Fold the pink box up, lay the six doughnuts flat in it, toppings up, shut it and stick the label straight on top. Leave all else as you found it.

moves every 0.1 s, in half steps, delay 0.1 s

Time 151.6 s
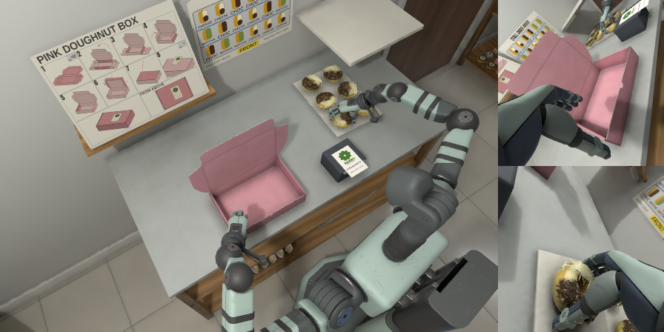C559 R576789473490599502403489522077t510493604i517583605m503582605r489582602e656732422 L480755344501598518493518402079t513507604i518416606m503415606r489414602e479737251

hold
Rr500499500
hold
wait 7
R500460498
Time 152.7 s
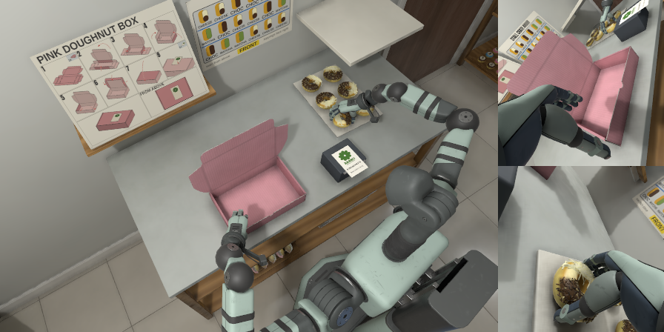C559 R576789473490599502403489522073t511496604i517581605m503582605r489581602e656732422 L480755344501598518493518402079t513507604i518416606m503415606r489414602e479737251

R499424496
R494412489
R487420478
R471434457
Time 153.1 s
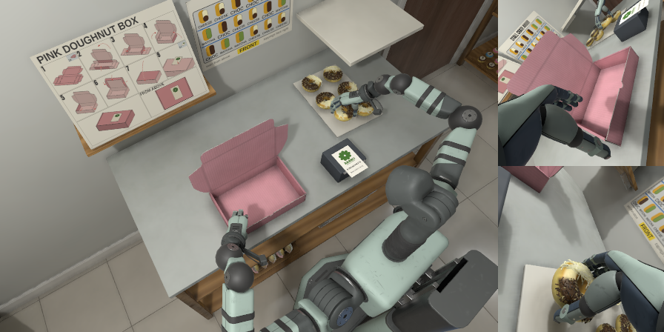C559 R575774472490599502403489522073t511496604i517581605m503582605r489581602e655727421 L480755344501598518493518402079t513507604i518416606m503415606r489414602e479737251

R454452434500498500500e493482495
R443470422500496502500
R440484417500496502500
R439488415500496500500
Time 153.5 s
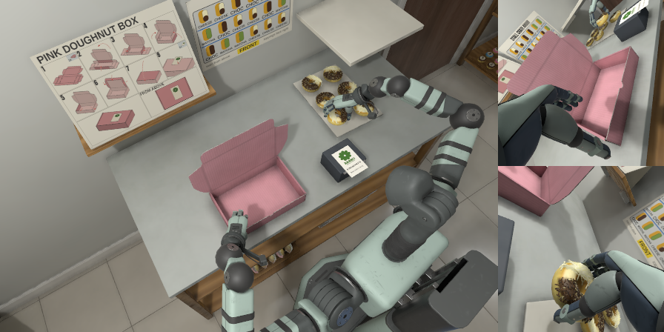C559 R564765457489599502403489520073t511496604i517581605m503582605r489581602e654723419 L480755344501598518493518402079t513507604i518416606m503415606r489414602e479737251

R441492412500496500500
R439496413500496502500
R440500417
R440510418498496502500
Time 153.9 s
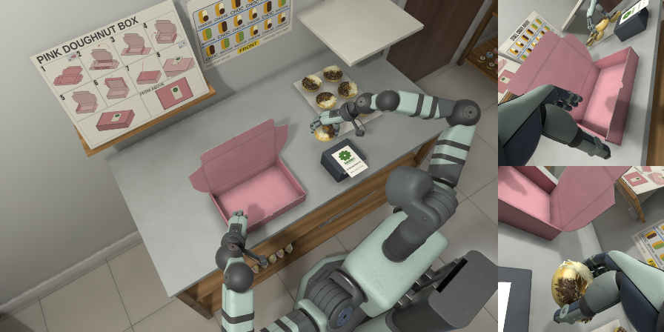C559 R550764438489599503402488518073t511496604i517581605m503582605r489581602e649717419 L480755344501598518493518402079t513507604i518416606m503415606r489414602e479737251

R442518418498494502500e449484509
R439510421500494500500
R435498424500492498500
R431490424500490498500
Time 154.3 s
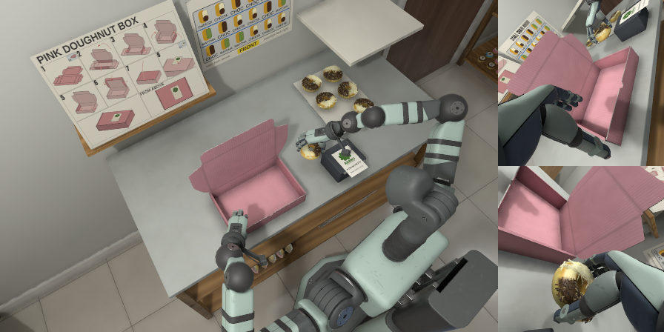C559 R536767421489599502402489514073t511496604i517581605m503582605r489581602e637712420 L480755344501598518493518402079t513507604i518416606m503415606r489414602e479737251

R428490427500490500500
R421500443500490500500
R414512459500488500500
R408522470500486500500e403514496
